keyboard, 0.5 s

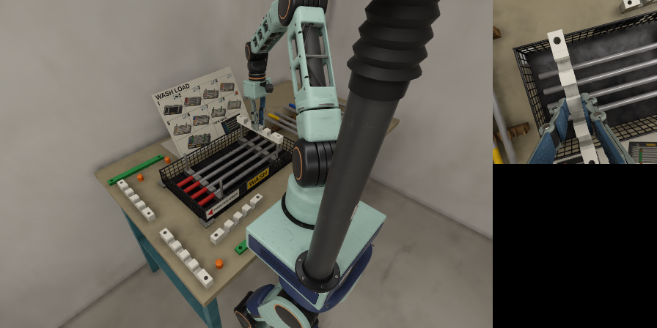R 44 596 941, 4 99 -15, -71 -7 -70, 24. Base. Camera 752, -1 65 76, 100 1 0

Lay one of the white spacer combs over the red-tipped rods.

> f15 x22
